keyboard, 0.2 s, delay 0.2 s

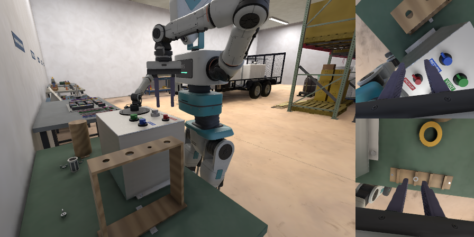R -307 444 1199, 1 100 0, -59 0 81, 32. L -53 133 667, 0 100 0, -99 0 -10, 47. Base. Camera 522, 0 28 96, 100 2 0

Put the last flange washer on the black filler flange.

R> f2
